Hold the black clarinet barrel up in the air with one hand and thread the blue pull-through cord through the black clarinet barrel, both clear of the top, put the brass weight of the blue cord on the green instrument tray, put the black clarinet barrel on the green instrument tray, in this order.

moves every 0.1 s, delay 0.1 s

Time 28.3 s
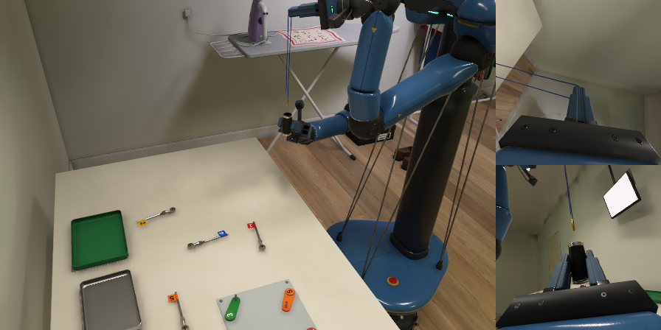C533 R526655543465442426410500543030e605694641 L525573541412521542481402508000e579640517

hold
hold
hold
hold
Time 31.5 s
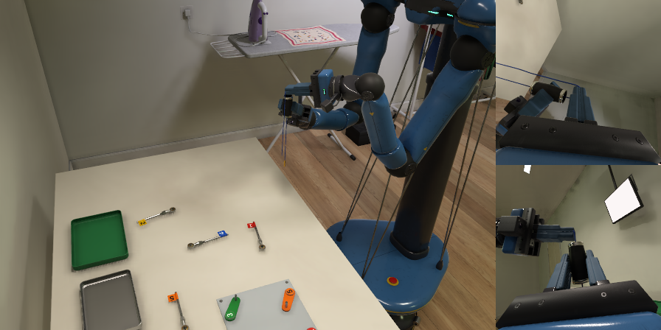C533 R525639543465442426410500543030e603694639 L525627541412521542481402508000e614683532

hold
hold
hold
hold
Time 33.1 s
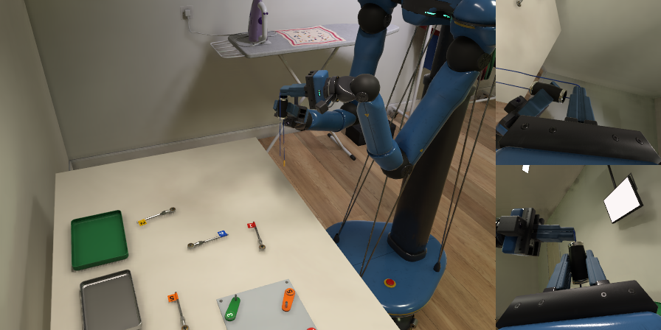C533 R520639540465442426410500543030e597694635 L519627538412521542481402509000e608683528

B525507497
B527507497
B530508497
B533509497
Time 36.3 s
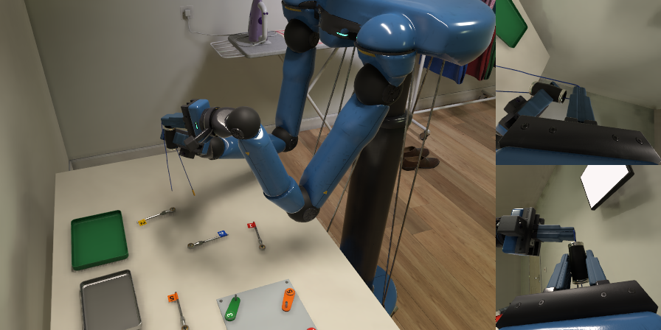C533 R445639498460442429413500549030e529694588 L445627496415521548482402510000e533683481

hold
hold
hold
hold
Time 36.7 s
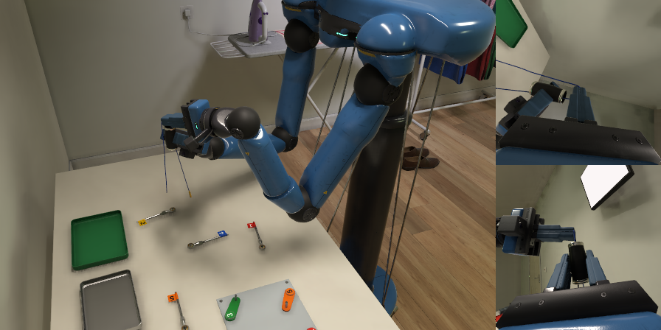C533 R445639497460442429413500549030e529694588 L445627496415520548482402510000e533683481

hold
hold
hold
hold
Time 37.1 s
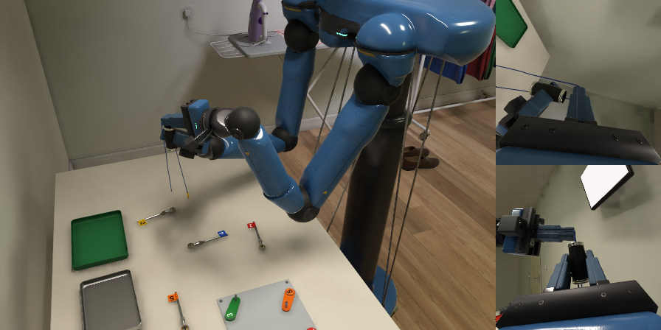C533 R445639497460442429413500549030e529694588 L445627496415521548482402510000e533683481

hold
hold
hold
hold
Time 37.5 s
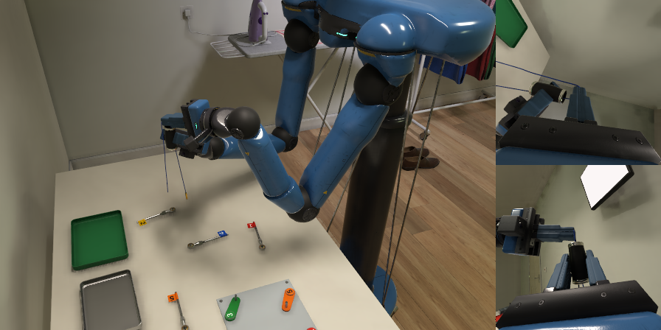C533 R445639498460442429413500549030e529694588 L445627496415521548482402510000e533683481

hold
hold
hold
hold
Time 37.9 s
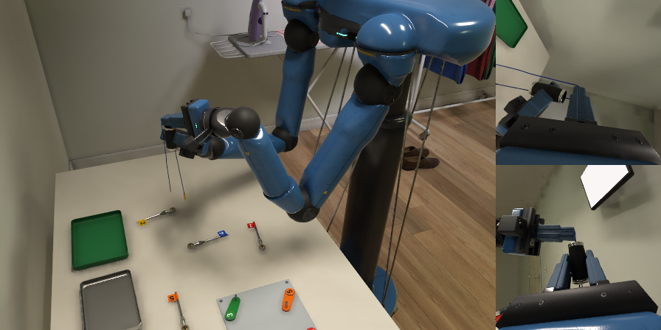C533 R445639497460442429413500549030e529694588 L445627496415521548482402510000e533683481

hold
hold
hold
hold
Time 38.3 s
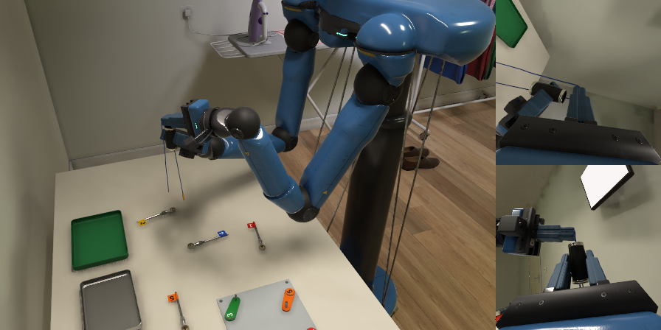C533 R445639497460442429413500549030e529694588 L445627496415521548482402510000e533683481

hold
hold
hold
hold
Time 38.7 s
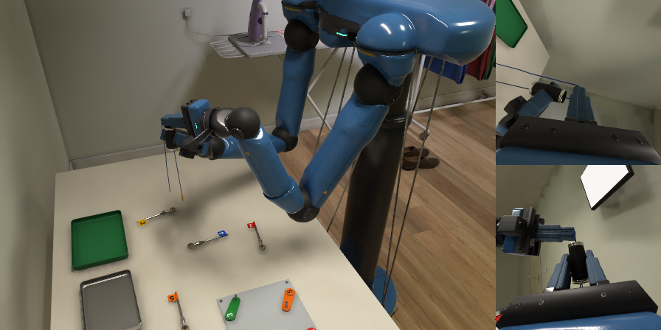C533 R445639497460442429413500549030e529694588 L445627496415521548482402510000e533683481

hold
R498490500499500501500 L499490500
R496482499498501503500 L497482500499500499500
R491484497498501502500 L491484498499500498500
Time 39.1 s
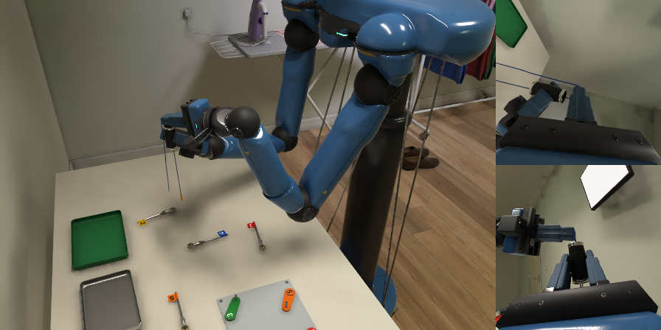C533 R445638497460442429413500549030e528694588 L444625496415521548482402510000e532682480

R485491496498502500500 L485491496499499498500
R479496494500502499500 L479496493
R474499492501502498500 L474499491499500499500
R468500489501503498500 L468499489499500499500
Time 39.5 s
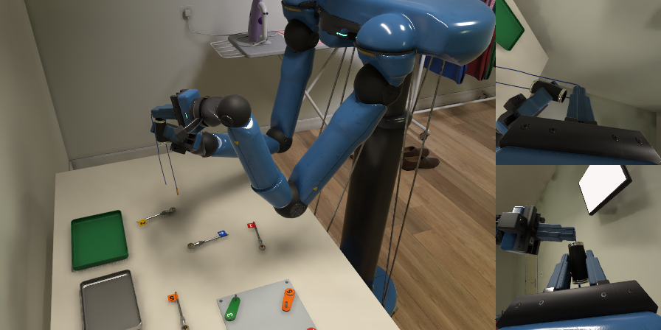C533 R439633496459440431414499551030e523692583 L438620494415523547479403511000e524677478

R463500488502504498500 L463499487499499499500
R458500486502503497500 L458500485499499498500
R455500485502503496500 L454500484
R455500485503503495500 L453500484500499499500
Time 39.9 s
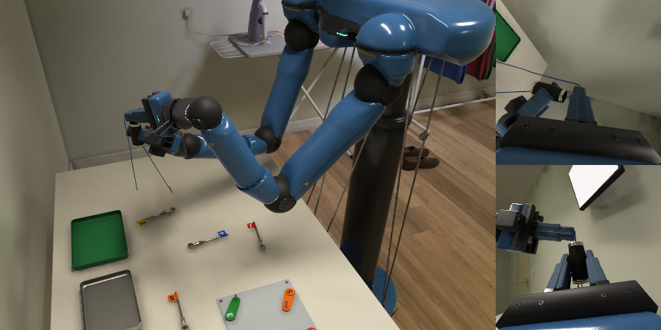C533 R423633490455443432416501555030e512688576 L422620488415526547477403513000e516670476

R455501485503503495500 L454500484499499499500
R459501487503503495500 L457499485499499499500
R464501488503503495500 L462500486499499499500
R469504489503503495500 L468504488499499499500
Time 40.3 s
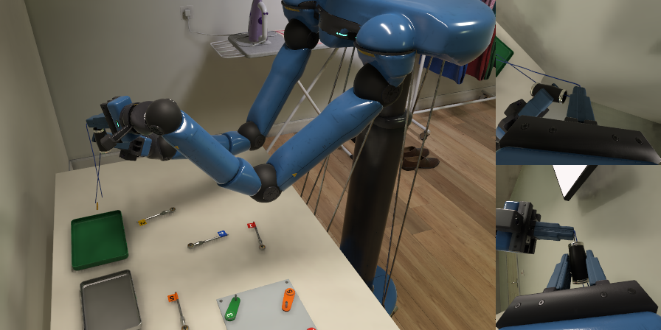C533 R403633484448448432419505559030e498679568 L401620482416528546475404513000e506659473

R474508491503502495500 L472508490499499499500
R479517493504502494500 L477517491499499499500
R484525494504502494500 L481525492499499499500
R490530496504501494500 L487530494499499499500
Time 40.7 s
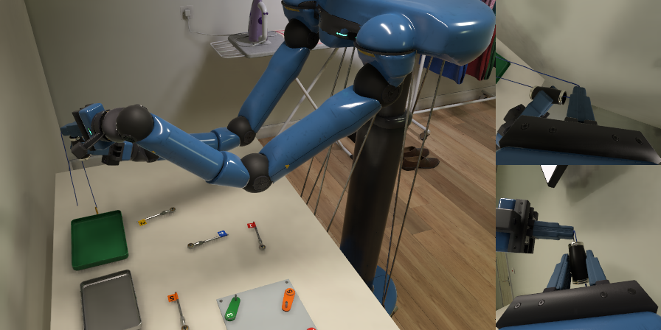C533 R391638480442456432422508562030e491673564 L388625477416531545473405514000e501651471

R494532497504501493500 L491532496499499499500
R496533499504501493500 L494533497499500499500
R498533499504501494500 L496533498499500499500
R498533499504501494500 L497534497
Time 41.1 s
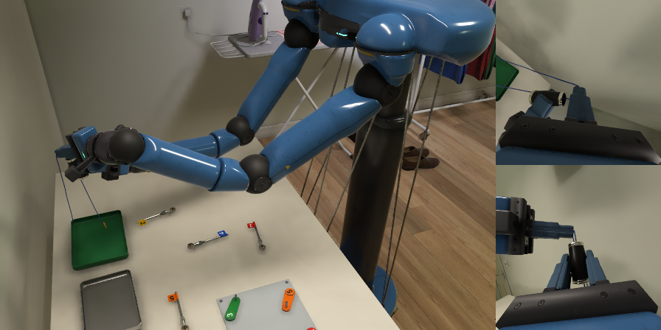C533 R387652478437466430424512564030e491673564 L383639475417533545471405515000e502652471

R499532499504501494500 L496533498500499499500
R499531499504501494500 L496532497
R499529499504501494500 L497529498
R499521499503501496500 L498521498
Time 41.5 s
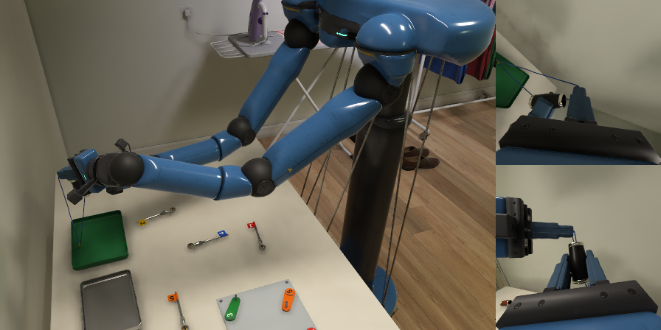C533 R386666478433477430426515566030e492673564 L382654474417534544470406516000e504655472

R499513499502500497500 L499512499
L499505500
L500502500
hold
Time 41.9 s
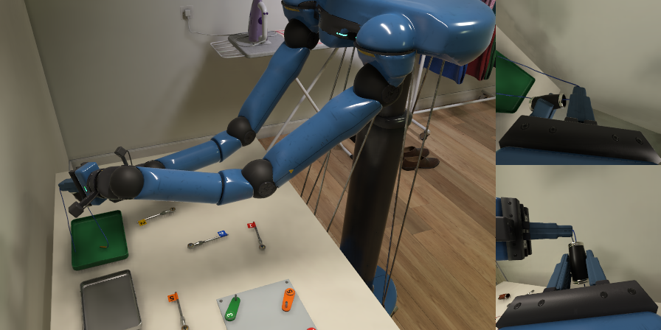C533 R386673478432482429427516566030e492673564 L381661473417534544470406515000e504656472

L501499500
hold
hold
hold
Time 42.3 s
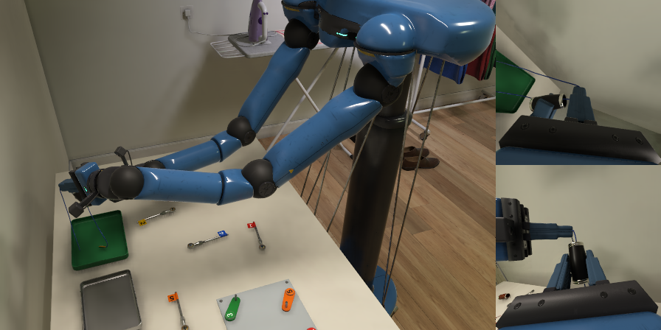C533 R386673478432482429427516566030e492673564 L381661473417534544470406516000e504656472

L500499501
hold
hold
R501499500 L501499500
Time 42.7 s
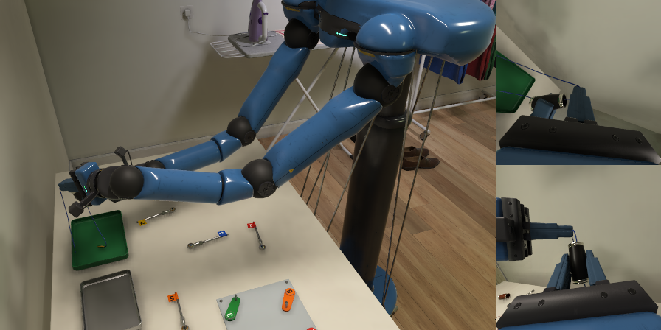C533 R386673478432482429427516566030e492673564 L381660473417534544470406516000e504656472

hold
hold
hold
hold
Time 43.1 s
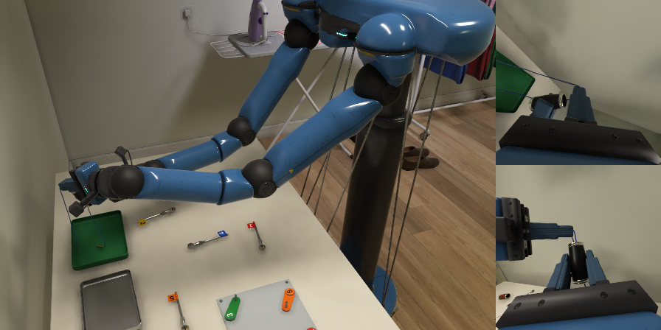C533 R386673478432482429427516566030e492673564 L381660473417534544470406516000e504656472

hold
hold
hold
hold
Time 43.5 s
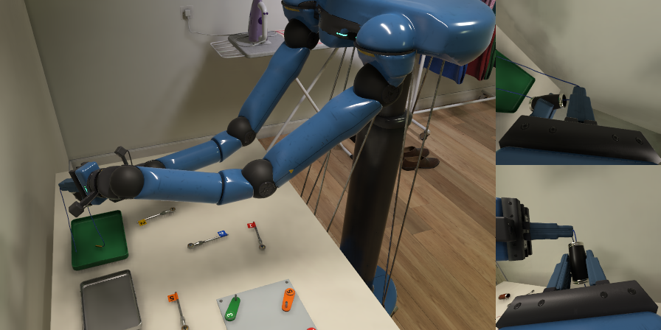C533 R386673478432482429427516566030e492673564 L381660473417534544470406516000e504656472

hold
hold
hold
hold
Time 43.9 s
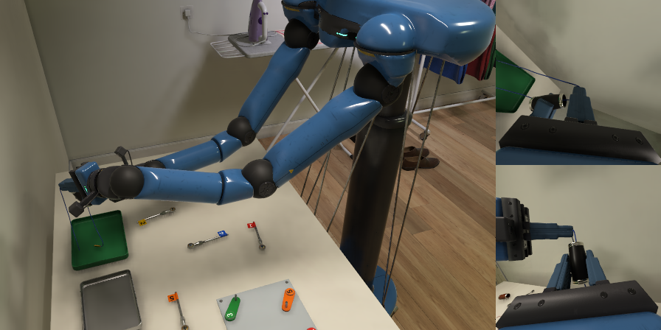C533 R386673478432482429427516566030e492673564 L381660473417534544470406516000e504656472

hold
hold
hold
hold
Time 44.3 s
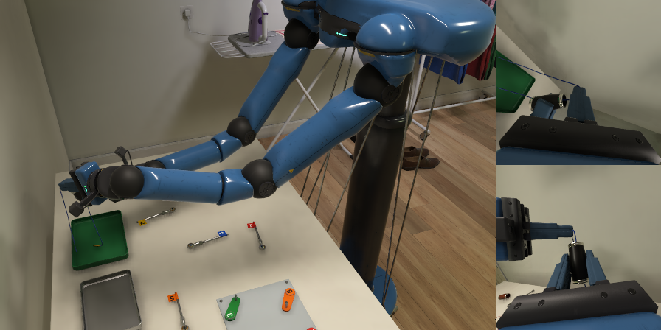C533 R386673478432482429427516566030e492673564 L381660473417534544470406516000e504656472

hold
hold
hold
hold
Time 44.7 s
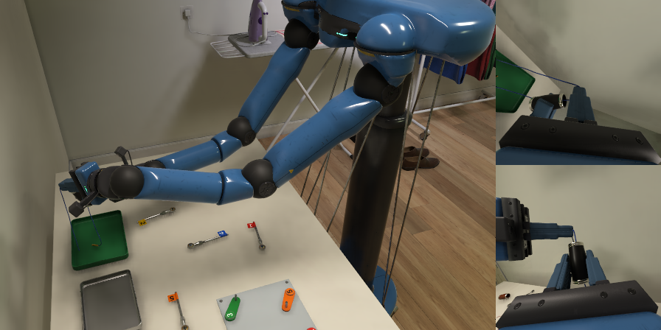C533 R386673478432482429427516566030e492673564 L381660473417534544470406516000e504656472

hold
hold
hold
hold
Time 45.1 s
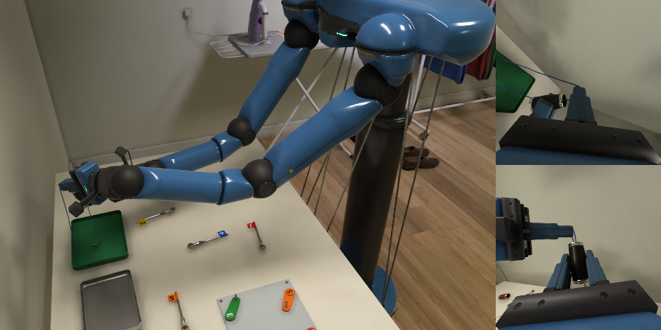C533 R386673478432482429427516566030e492673564 L381660473417534544470406516000e504656472

hold
hold
hold
hold
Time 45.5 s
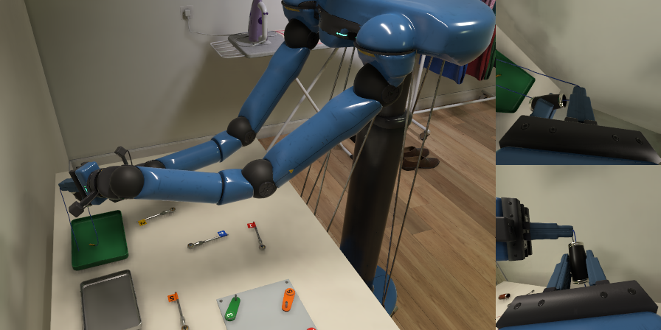C533 R386673478432482429427516566030e492673564 L381660473417534544470406516000e504656472

hold
hold
hold
hold
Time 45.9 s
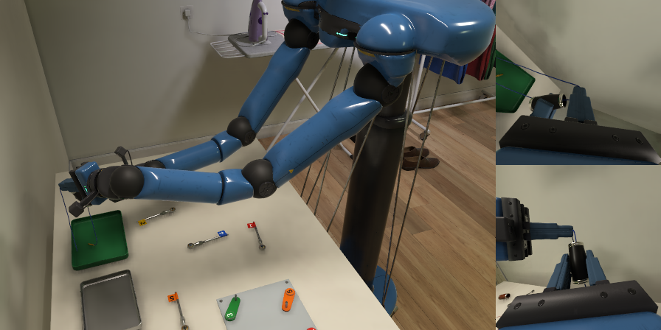C533 R386673478432482429427516566030e492673564 L381660473417534544470406516000e504656472

hold
hold
R500504502501503499500 L500504501500500500516
R500510503503505497500 L499510501
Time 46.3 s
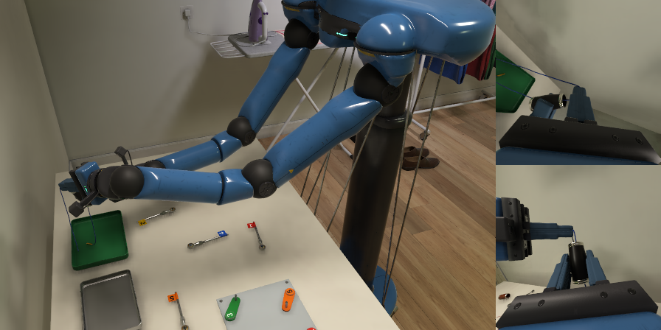C533 R386673478431482430427516567030e492674564 L381660473417534543470406516000e504656472

R500515505505507494500 L499516502
R500518506506509492500 L499520503499500499500
R499522508506511491500 L500523503498500497500
R499523510508511490500 L502521501498500495500
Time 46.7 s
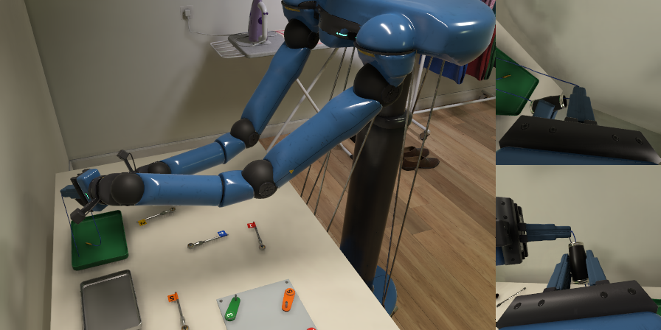C533 R386680480422495438438518576030e496676564 L380668474417535543469406516001e505657473

R499523511509510489500 L507515498497500494500
R499521513509509487500 L513508494496500493500
R500520515509509487500 L518503491496500492500
R500519516509508487500 L520500490496500492500
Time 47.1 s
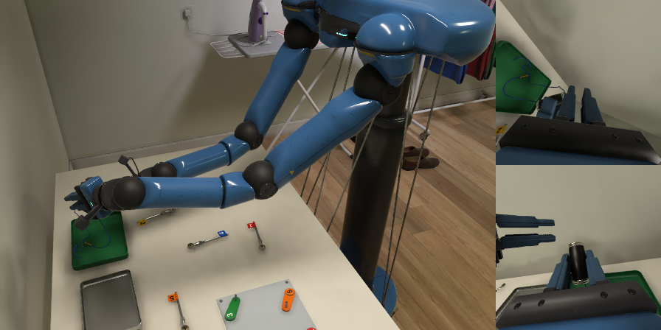C533 R385689485415514449451517586030e498677564 L383674473420544542461410520016e506658473

R500519516509507486500 L521499489496500493500
R499518515510506486500 L520498488496500493500
R499518512510504486500 L519497488496500493500
R500519510509503485500 L519496488497501494500
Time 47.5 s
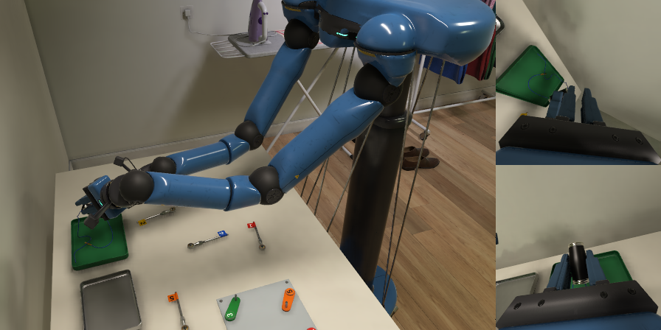C533 R385699492416541464465512593030e496676563 L393674467426556538450417526016e509662471

R500518508509502485500 L519496488497501494500
R500517507510501485500 L518496489497500494500
R501517506509501484500 L516496490498500495500
R501516506509501484500 L516496490498500495500
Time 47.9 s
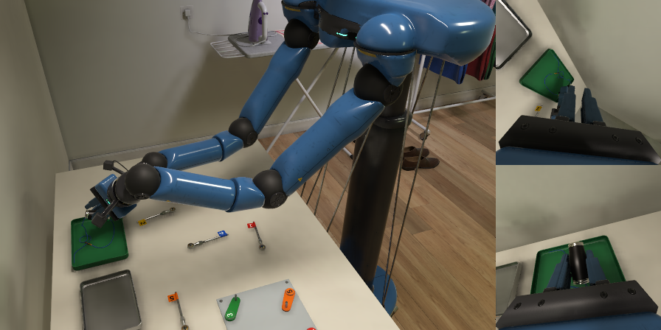C533 R385706495426561472469506595030e492672560 L400672463431563536444423530016e511663470

R500516505509500486500 L518496489497500494500
R501516504507499488500 L519496488497500494500
R501515503505500491500 L520496487497500494500
R501513501503500495500 L520496487496500493500
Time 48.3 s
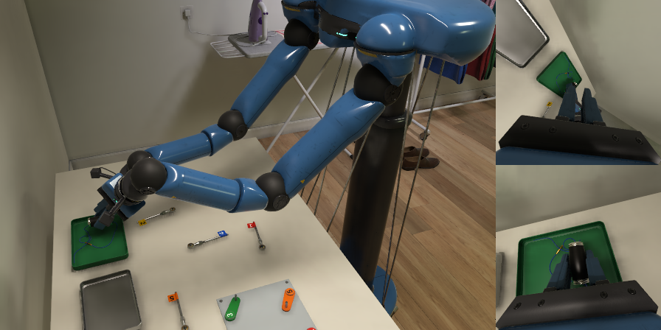C533 R385714497441578481470501595030e484662556 L408671458437570533438429532016e512663468

R501511501501500497500 L517497489497501494500
R500508501 L511497493498501496500
R500503500500500500500 L506498497
hold
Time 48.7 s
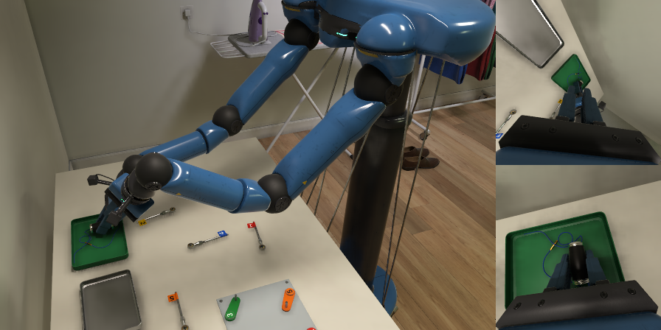C533 R385719498445582483470500596030e481658554 L415670453443576530432435536016e512663466

hold
hold
R500499500500500500521
hold
hold
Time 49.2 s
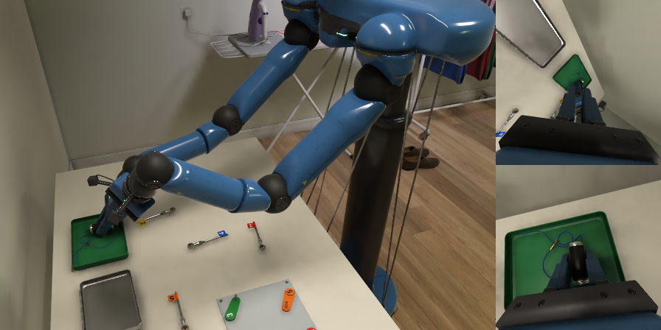C533 R385719498445582483470500596030e481658554 L416669453443577530432436536016e512663466

hold
hold
hold
hold
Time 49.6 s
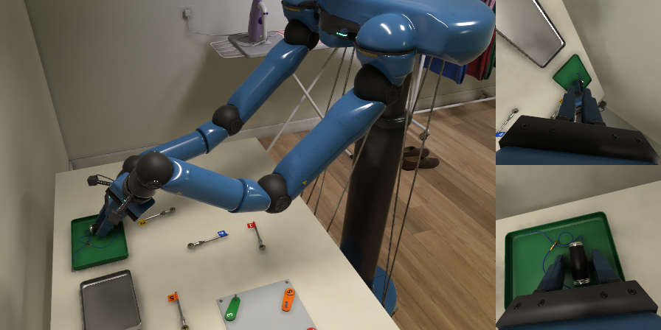C533 R385719498445582483470500596051e481658554 L416669453443577530432436536016e512663466

hold
R502491501500500500540
R503480501500500500540
R506470502500500500540
R509463503500500500540
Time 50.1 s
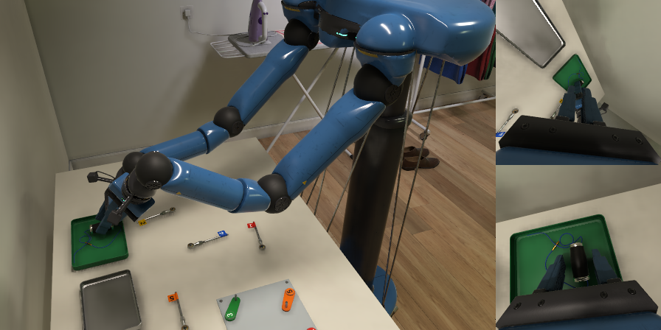C533 R386713498445582483470500596051e483661556 L416669453443577530432436536016e512663466

R512456503500500500540
R514453504501500500527
R514456504
R513461504
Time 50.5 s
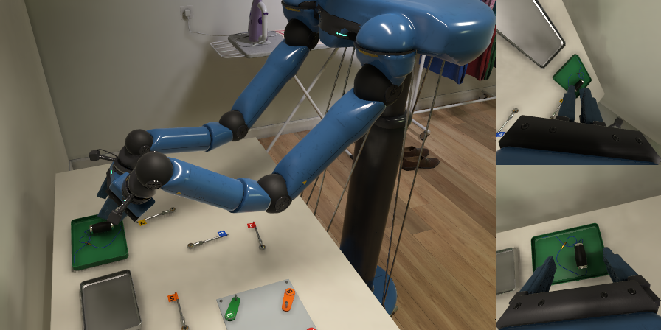C533 R391697499445582483470500595094e486664556 L416669453443577530432436536016e512663465

R510469503
R507478502
R503488501
hold
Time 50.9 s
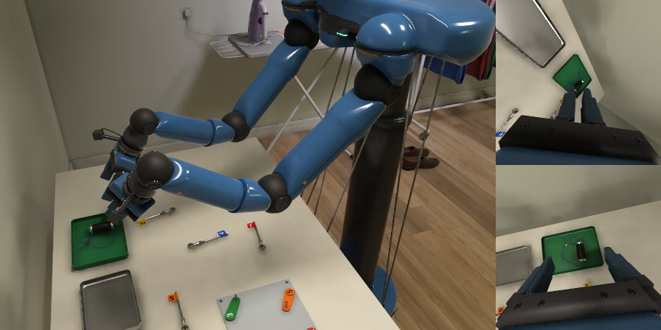C533 R395682501445582483470499595094e486664556 L416669453443577530432436536016e512663466

hold
hold
hold
hold
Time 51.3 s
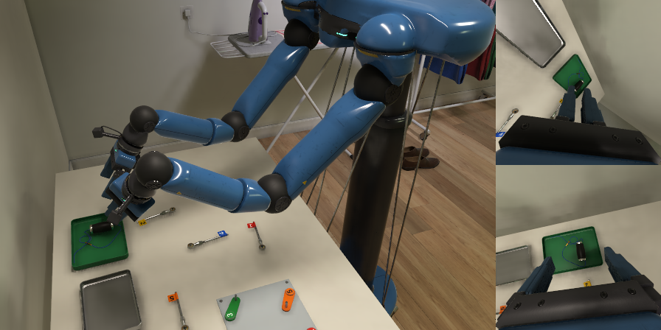C533 R395682501445582484470499596094e486664556 L416669453443577530432436536016e512663466

hold
hold
hold
hold
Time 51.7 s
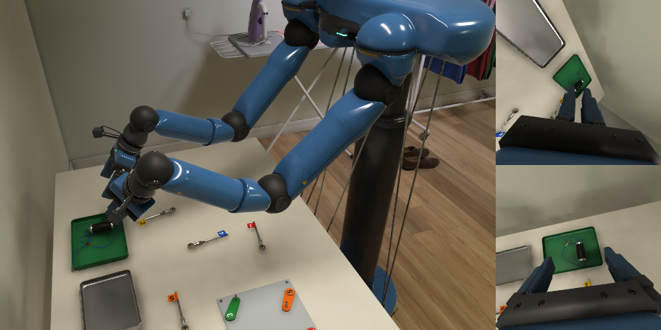C533 R395682501445582484470499596094e486664556 L416669453443577530432436536016e512663466

done
